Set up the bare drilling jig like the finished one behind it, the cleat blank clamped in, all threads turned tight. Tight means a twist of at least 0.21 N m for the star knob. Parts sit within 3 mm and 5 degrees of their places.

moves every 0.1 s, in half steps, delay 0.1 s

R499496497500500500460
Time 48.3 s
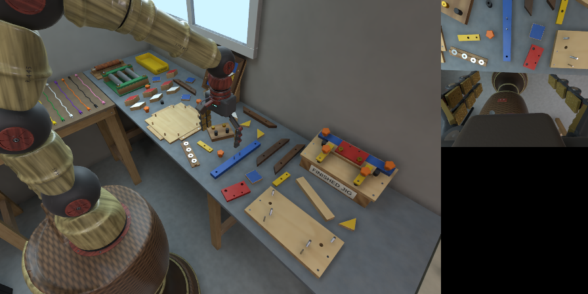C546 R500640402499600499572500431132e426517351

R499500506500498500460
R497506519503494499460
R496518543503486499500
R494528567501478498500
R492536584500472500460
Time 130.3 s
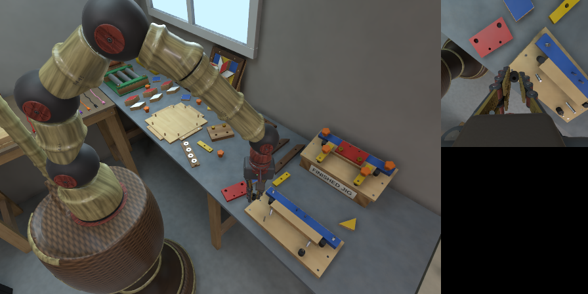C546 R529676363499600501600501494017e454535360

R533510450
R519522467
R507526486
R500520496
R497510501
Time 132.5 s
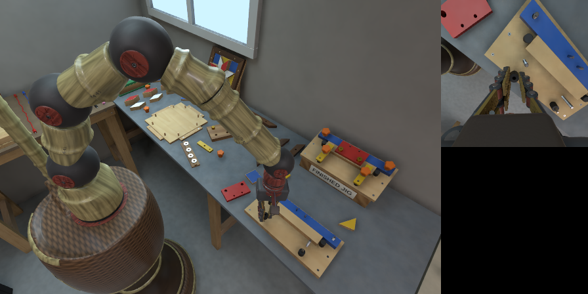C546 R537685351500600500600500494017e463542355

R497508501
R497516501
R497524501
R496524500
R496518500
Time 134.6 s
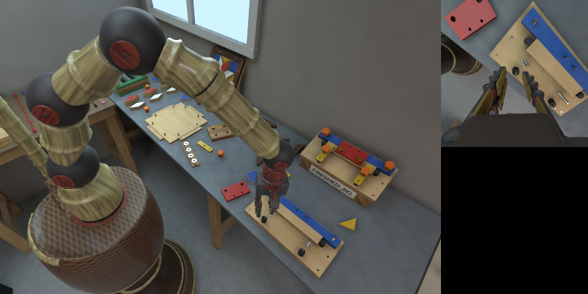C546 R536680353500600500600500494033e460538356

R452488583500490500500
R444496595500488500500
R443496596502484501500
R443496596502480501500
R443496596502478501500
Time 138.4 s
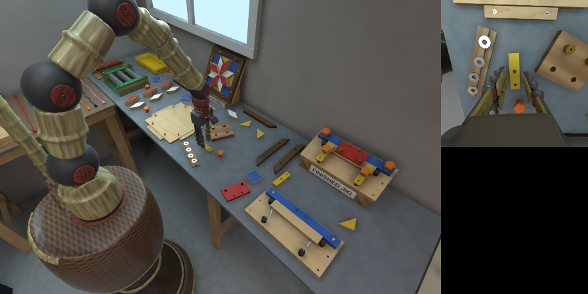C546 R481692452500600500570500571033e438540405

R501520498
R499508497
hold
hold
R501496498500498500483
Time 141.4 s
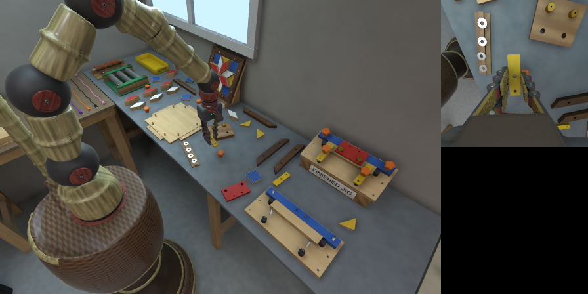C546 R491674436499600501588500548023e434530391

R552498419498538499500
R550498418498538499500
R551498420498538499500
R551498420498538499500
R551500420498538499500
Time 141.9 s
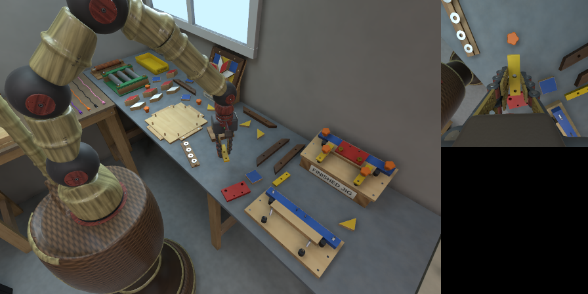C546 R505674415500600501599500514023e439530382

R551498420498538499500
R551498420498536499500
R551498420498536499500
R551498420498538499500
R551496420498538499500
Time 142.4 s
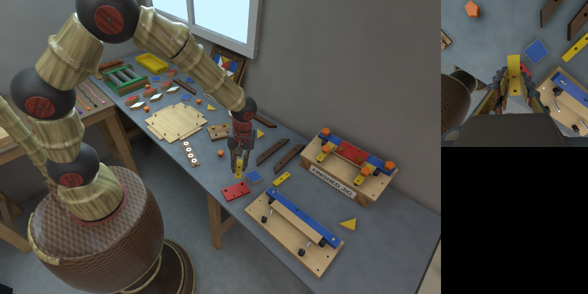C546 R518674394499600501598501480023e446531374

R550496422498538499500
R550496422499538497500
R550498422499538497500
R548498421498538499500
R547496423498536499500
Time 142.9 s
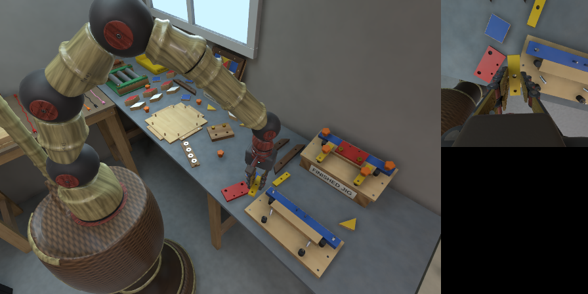C546 R532674373500600501585501447023e454535366

R544496428498534499500
R540500437498532499500
R529510454498524499500
R518520471498514499500
R505524487499506497500
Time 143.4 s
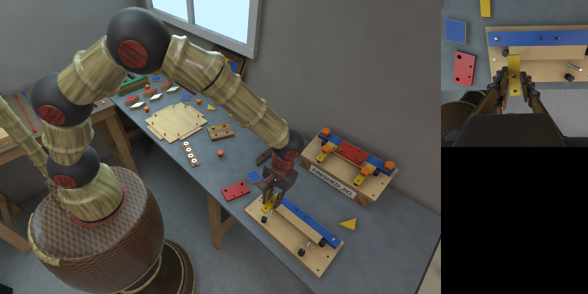C546 R542676358499600500568501427023e462539358

R499520497
R496510500
R497500501500500500500
R497496501
hold
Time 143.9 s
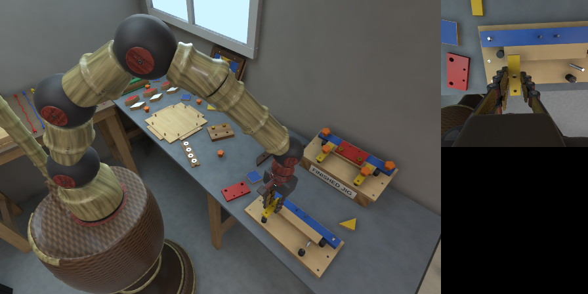C546 R544680356500600500566500425023e464542358

hold
hold
R495496502
hold
R495494502
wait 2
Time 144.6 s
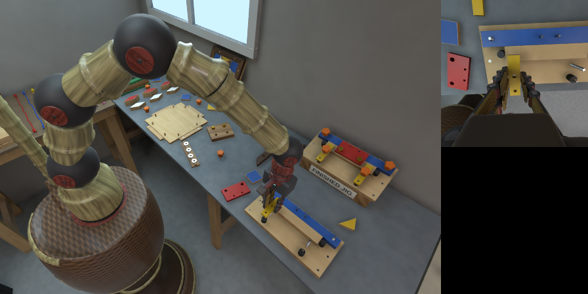C546 R543680357500600500566500425023e464542358

hold
R498502499
R500508500
R498510499
R497508501
R496506500
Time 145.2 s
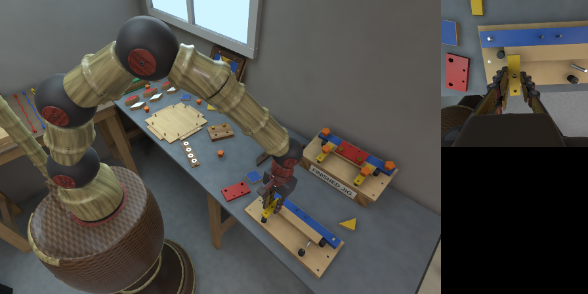C546 R543682357500600500566500425023e465543358

R496504500
hold
hold
hold
R497508501
R497520501
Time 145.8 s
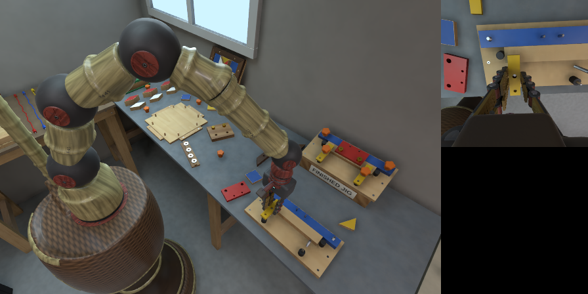C546 R543684357500600500566500425023e466543358

R498522499
R496516500500500500510
R496506500500500500508
R496500500
hold
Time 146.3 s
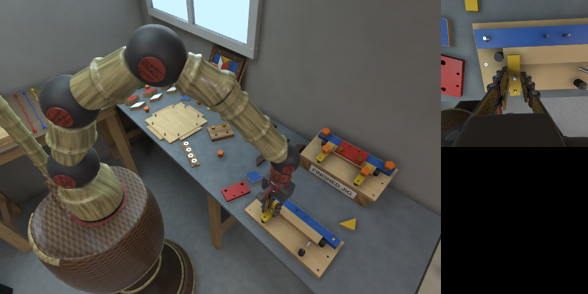C546 R543689357500600500566500425024e468546358

hold
hold
hold
hold
R497482501
R497466501500500500503
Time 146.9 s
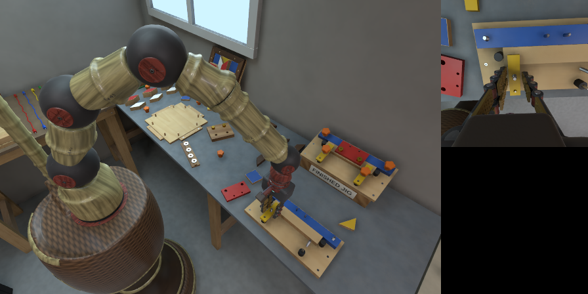C546 R543689357500600500566500425031e468546358

R500450504
R502448513500502500500
R515454535
R526472559500502500500
R536486582500502500500
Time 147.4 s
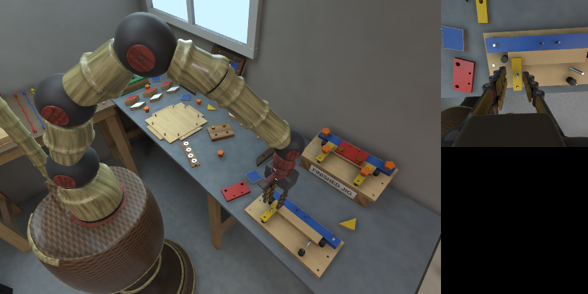C546 R545678360500600500566500424034e464542360

R543494595500502500500
R544496597500504500500
R542498597503506499500
R540502591
R535514584501504498500
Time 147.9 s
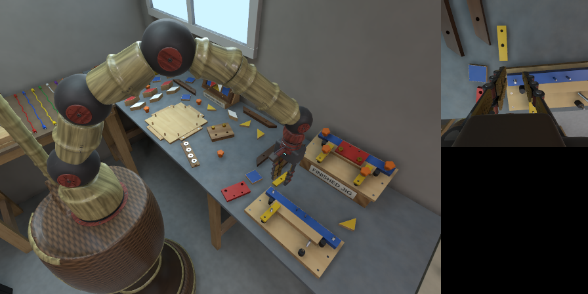C546 R558677387499600500563500422034e471548371

R528528567501504498500
R519536546
R507534522
R501522507
R496510500
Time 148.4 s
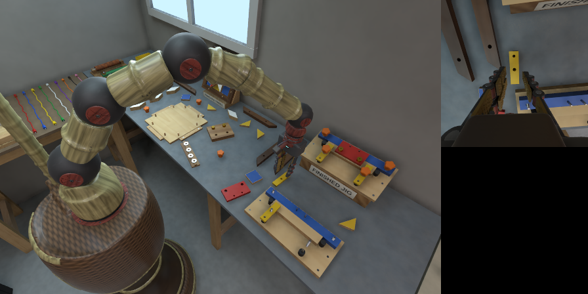C546 R564686400500600500561500421034e478557379

hold
hold
R497496501500502500500
hold
hold
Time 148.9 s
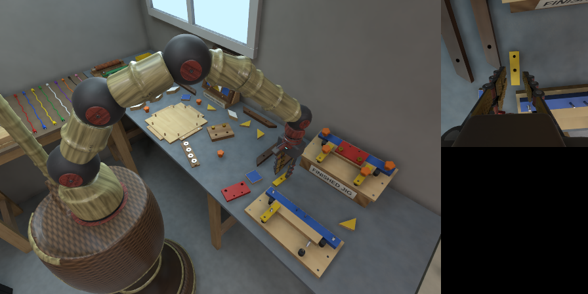C546 R564687400500600500561500420034e479558379

R498510499
R500526500
R500540500
R500542500
R497532501
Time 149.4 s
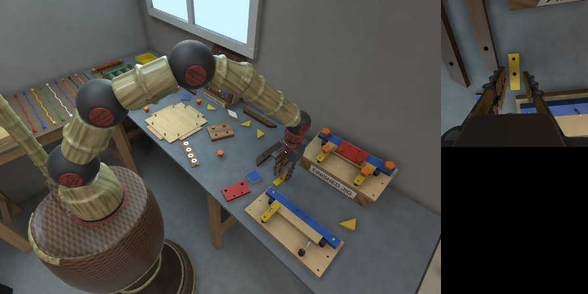C546 R564694400499600500561500420034e481561380

R496518500
R496506500
hold
hold
R498496499500500500482
hold
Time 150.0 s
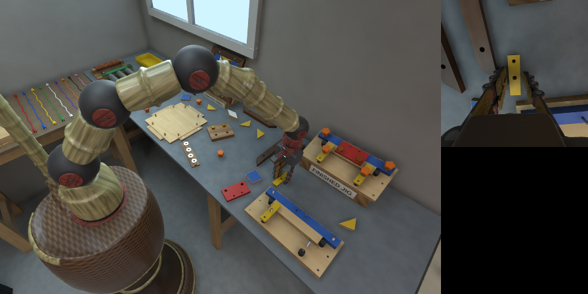C546 R564698400500600500561500420034e483564380

hold
hold
hold
hold
hold
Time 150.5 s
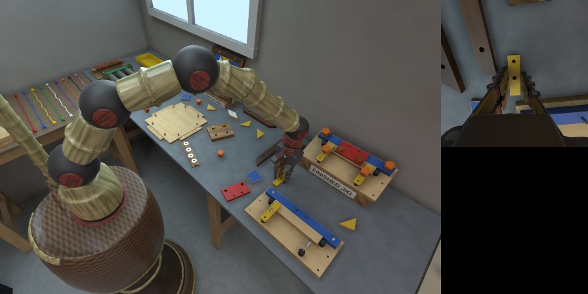C546 R564698400500600500561500420024e483564380

hold
hold
R497498501501500498490
hold
hold
hold
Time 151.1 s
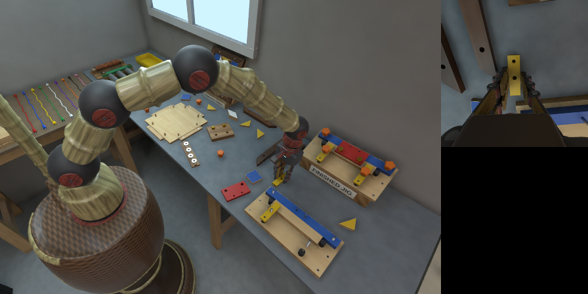C546 R564698400500600500561500420023e483564380

hold
hold
R496482500
R496466500
R498450499
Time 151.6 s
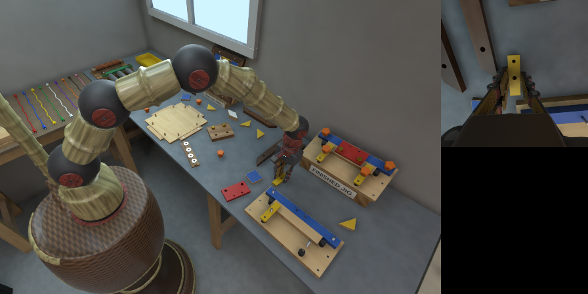C546 R564696400500600500561500420023e483564380

R498446499499502502500
R499450497499508502500
R499460497500516500500
R498464495500526500500
R498464490500534500500
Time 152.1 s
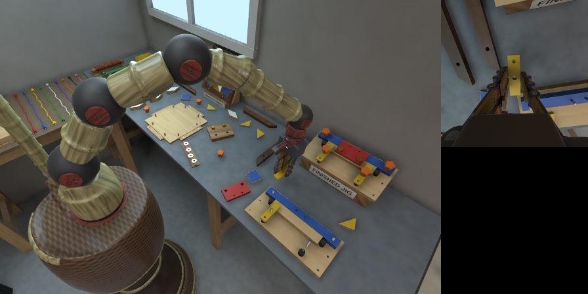C546 R564685399500600500554500416023e479558379

R497466485500536500500
R497468480500538500500
R499470477500538500500
R500474475500538500500
R500480470500538500500
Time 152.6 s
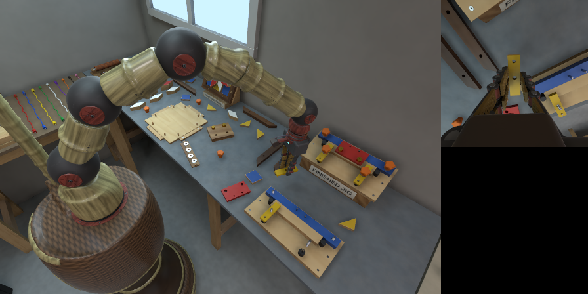C546 R564677395500600500522500402023e476553376

R501484469500538500500
R501486469500538500500
R499488468500538500500
R500490466500536500500
R500492466500536500500
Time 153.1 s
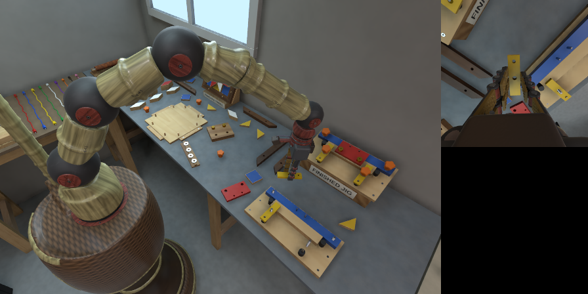C546 R565675386500600500487500401023e476551372

R502494467500538500500
R500496466500538500500
R500496466500538500500
R500496466500538500500
R499496468500538500500
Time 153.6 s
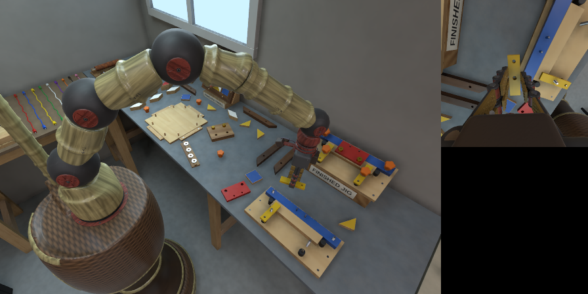C546 R566674377500600500453500412023e476551368

R499496468500538500500
R500496466498538499500
R500496466498536499500
R500496466500536500500
R500496466500538500500
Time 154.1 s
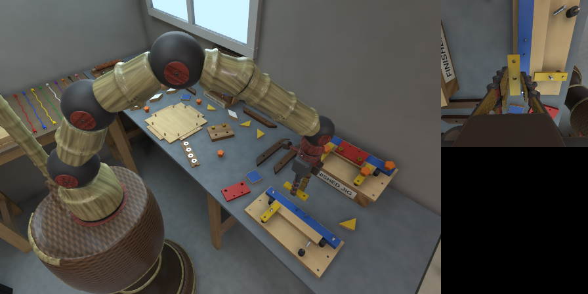C546 R566674368500600500426500433023e476551364

R500496466501538498500
R500496466501538498500
R500494466500538500500
R500496466500538500500
R501496469500538500500
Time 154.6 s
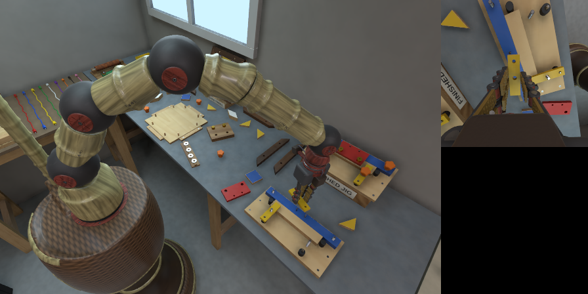C546 R567674359500600500407500463023e477551359

R500496466500538500500
R500494466500536500500
R500494466500536500500
R500496466498538499500
R499496468498538499500
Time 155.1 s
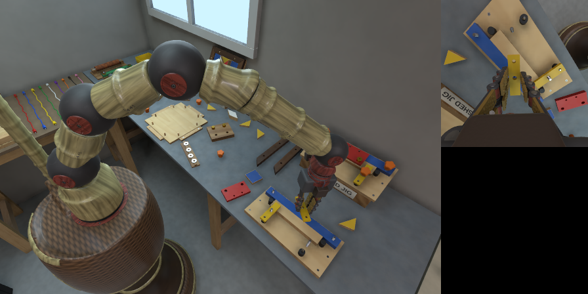C546 R568674350500600500400500497023e477552355

R499496468500538500500
R500496466500538500500
R500496466500538500500
R500496466500538500500
R500496466500538500500
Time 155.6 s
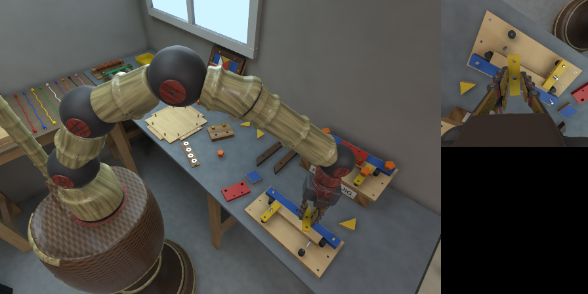C546 R569674341500600500405500532023e478553351

R499496468500536500500
R499496468500536500500
R500496466501538498500
R500498466501538498500
R499500468498534499500
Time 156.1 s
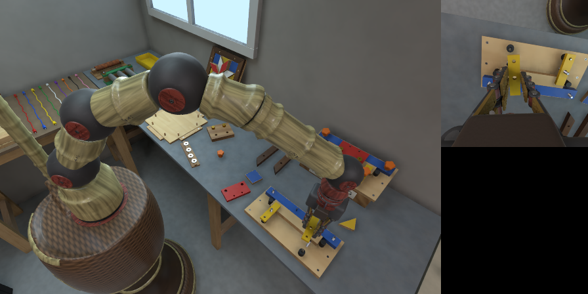C546 R569675332500600501422500563023e478554347

R498510474498524499500
R499518481500516500500
R498522490
R497520496
R496510500
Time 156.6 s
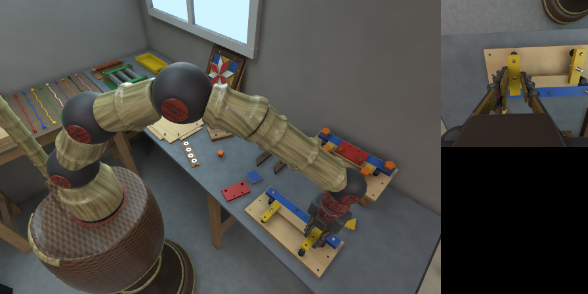C546 R570679327500600500434500575023e480557343

hold
R497494501
hold
hold
R497502501
R497508501
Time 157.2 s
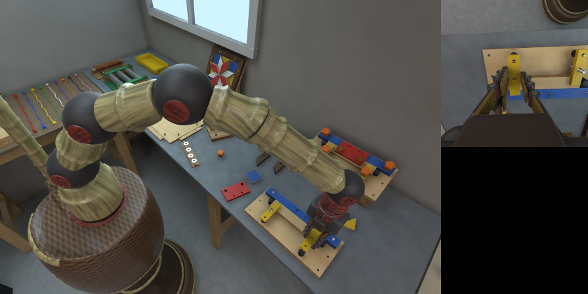C546 R570681327500600500434500575023e481557343

R497510501
R497508501
R496504500
hold
hold
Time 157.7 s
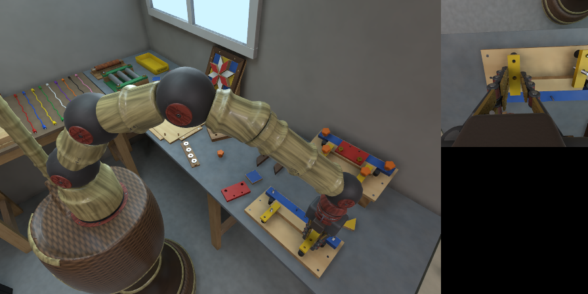C546 R570684327500600500434500575023e481559343

hold
hold
R498506499
R498518499
R496522500
R497514501500500500510
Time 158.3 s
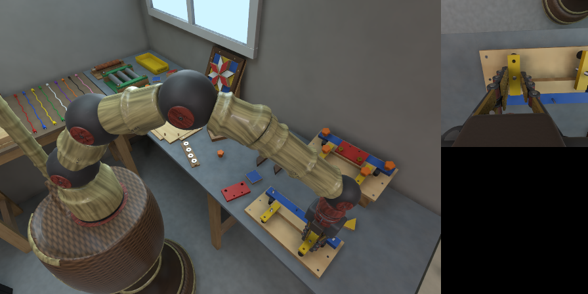C546 R570687327500600500434500575023e482560343

R497506501500500500508
hold
hold
hold
hold
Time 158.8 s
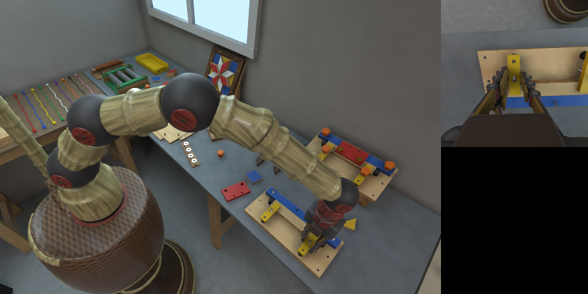C546 R570688327500600500434500575026e483561343

hold
hold
R496480500
R496464500500500500503
R494450503
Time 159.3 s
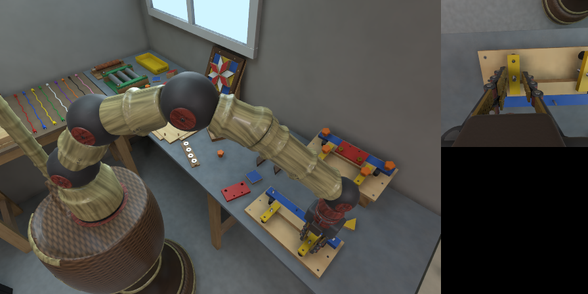C546 R570686327499600500434500575031e483561343

R486448513
R469456533501496498500
R449472554500494500500
R433486571500492500500
R426492581500490500500
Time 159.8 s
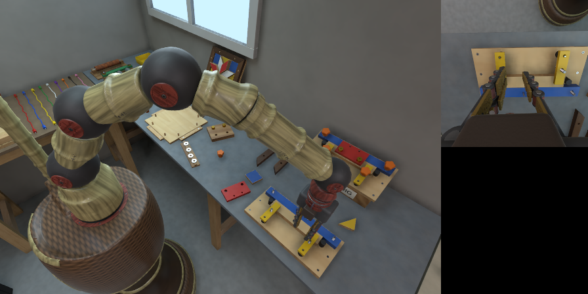C546 R562677336500600500431500573034e476551347

R422496583500488500500
R422496583499486502500
R425496583501482503500
R425496583502480501500
R422498583502478501500
